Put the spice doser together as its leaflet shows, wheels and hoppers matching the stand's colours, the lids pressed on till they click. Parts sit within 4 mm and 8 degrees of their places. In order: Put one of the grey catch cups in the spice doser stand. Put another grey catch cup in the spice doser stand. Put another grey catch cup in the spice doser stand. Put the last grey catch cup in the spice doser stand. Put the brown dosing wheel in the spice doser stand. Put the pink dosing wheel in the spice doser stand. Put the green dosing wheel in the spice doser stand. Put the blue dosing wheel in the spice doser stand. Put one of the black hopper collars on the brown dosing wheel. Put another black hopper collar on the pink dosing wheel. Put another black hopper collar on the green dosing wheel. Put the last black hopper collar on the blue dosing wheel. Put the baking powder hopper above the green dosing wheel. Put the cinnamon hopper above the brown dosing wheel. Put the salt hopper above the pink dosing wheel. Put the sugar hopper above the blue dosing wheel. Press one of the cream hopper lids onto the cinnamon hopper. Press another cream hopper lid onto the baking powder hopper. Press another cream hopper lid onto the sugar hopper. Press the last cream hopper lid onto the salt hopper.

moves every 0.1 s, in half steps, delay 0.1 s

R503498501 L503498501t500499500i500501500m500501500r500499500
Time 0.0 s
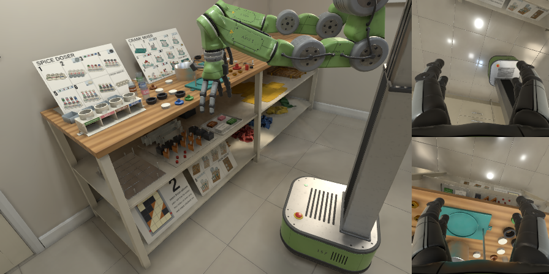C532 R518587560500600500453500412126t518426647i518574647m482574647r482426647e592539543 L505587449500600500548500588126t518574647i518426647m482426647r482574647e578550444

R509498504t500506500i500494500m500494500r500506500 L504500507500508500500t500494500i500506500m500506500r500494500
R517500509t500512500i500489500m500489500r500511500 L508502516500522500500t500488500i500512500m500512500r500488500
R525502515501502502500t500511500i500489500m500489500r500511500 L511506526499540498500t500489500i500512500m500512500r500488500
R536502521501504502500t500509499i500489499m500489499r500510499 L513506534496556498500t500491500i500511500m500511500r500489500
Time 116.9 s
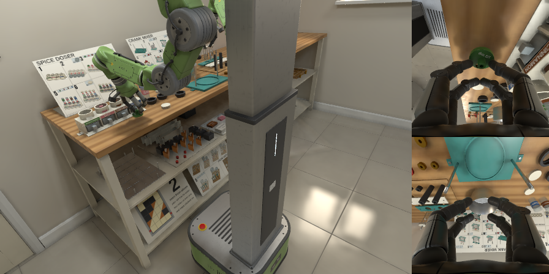C532 R495565601468590530431500427027t518479646i518521647m482522647r482479647e537545518 L417603492520593530417499556027t519522647i518479647m482492642r482507642e471556433

R415500474 L402428477511430496500
R416500461 L402440477514420496500
R425498449 L407448477515416498500
R441498433 L411456479516416500500
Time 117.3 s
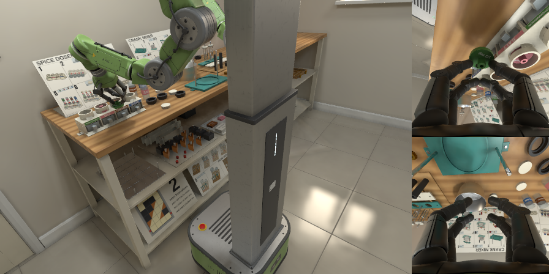C532 R478565595469590530431500427027t518479646i518521647m482522647r482479647e533546518 L398590488504590544401500510027t519522647i518479647m482492642r482507642e466552435

R454498423e506502466 L411460479516414504500
R468498415e518498459 L408466478514414508500
R478498413e525500460 L403474479512416509500
R486500418e523504465 L406492484512428509500e492506502
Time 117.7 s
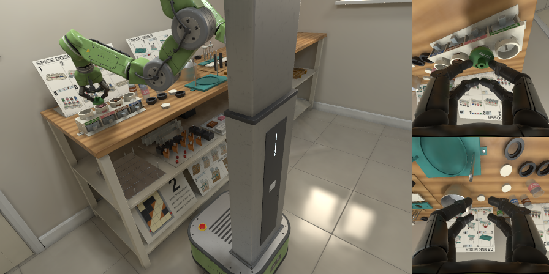C532 R469565579469590530431500427027t518479646i518521647m482522647r482479647e534547512 L378582484475584547412500452027t519522647i518479647m482492642r482507642e465552434

R489500432 L417512487508444509500
R493500449 L445532491504468507500
R496500463 L475540497500486504500
R498500478 L496528498
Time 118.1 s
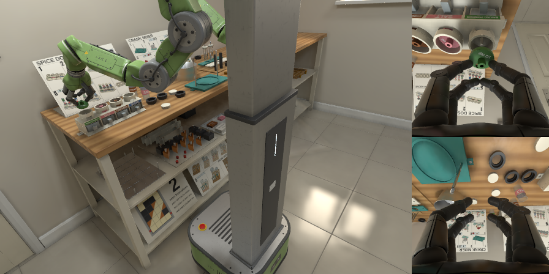C532 R467565566468590530431500427027t518479646i518521647m482522647r482479647e539548506 L363586481457581540433501426027t519522647i518479647m482492642r482507642e461553435

Re502498499 L504510500e504512500
hold
hold
hold
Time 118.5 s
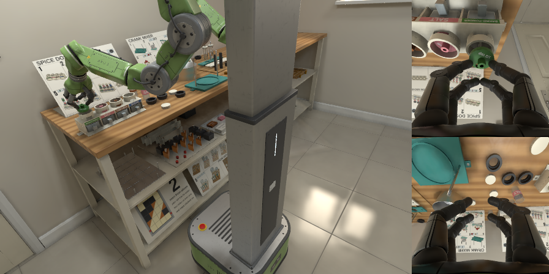C532 R467565564468590530431500427027t518479646i518521647m482522647r482479647e540548505 L362588481456581539433500425027t519522647i518479647m482492642r482507642e462555435

hold
R503500501
L502500499
hold
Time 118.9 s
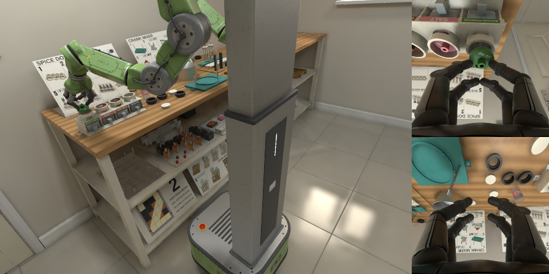C532 R466566564468590530431500427027t518479646i518521647m482522647r482479647e539548505 L362588481456581539433500426027t519522647i518479647m482492642r482507642e462555435

hold
L503498501
hold
L503500501
L504502502502500499500
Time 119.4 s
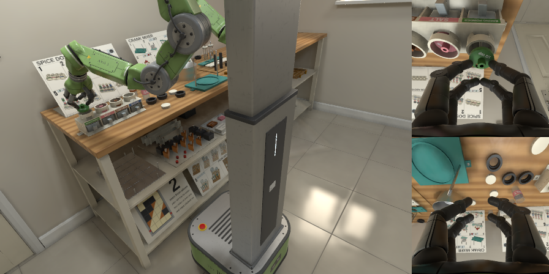C532 R467566564468590530431500427027t518479646i518521647m482522647r482479647e539548505 L362588481456581539433500426027t519522647i518479647m482492642r482507642e462555435

L505506504
L504510502
L503512498499500498500
L504510495498500497500
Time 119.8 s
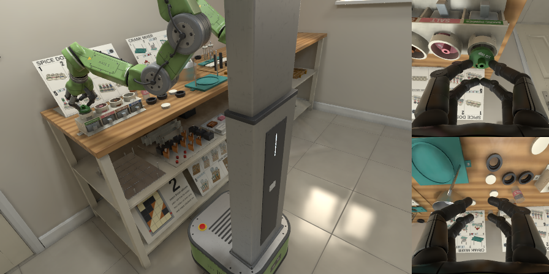C532 R467565564468590530431500427027t518479646i518521647m482522647r482479647e539548505 L363590482456581540433501425027t519522647i518479647m482492642r482507642e462556435

L505508497493500492500
L502506499487500487500
L498506504482500481500
L494508506478500476500
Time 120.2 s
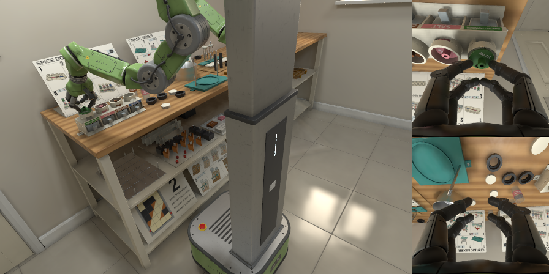C532 R467565564468590530431500427027t518479646i518521647m482522647r482479647e539548505 L363592482462586535433501425027t519522647i518479646m482492642r482507642e460555436

L494508506479500477500
L494508506486500485500
L496508505493500492500
L501514502
